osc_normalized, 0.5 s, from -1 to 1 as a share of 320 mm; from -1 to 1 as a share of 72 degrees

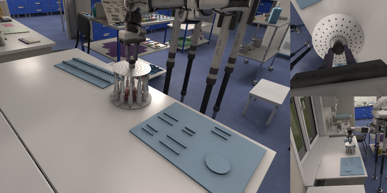R 616 -26 209, 1 1 -100, 99 -10 1, 31. Base. Camera 1184 569 529, -64 -56 -53, -69 72 7

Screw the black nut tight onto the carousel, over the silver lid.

[-0.005, 0.007, 0.002, 0.008, 0.011, -0.770, 1.00, 0.000, 0.000, 0.000]
